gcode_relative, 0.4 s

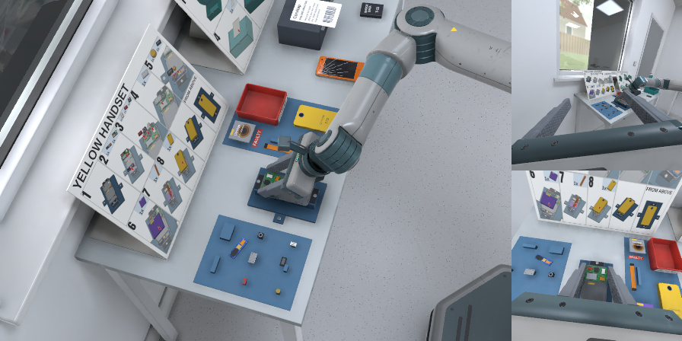R 720 -103 53, 60 -4 -80, -7 -100 0, 51. L 471 463 288, 72 -69 -7, -66 -71 27, 128. Base. Camera 444 546 1407, 20 -43 -88, -96 -26 -10

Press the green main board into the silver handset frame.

T1 G91 G1 X-0.4 Y-0.1 Z-5.8 A0.0 B0.0 C0.0 S41.1
T2 G91 G1 X-0.3 Y0.2 Z0.1
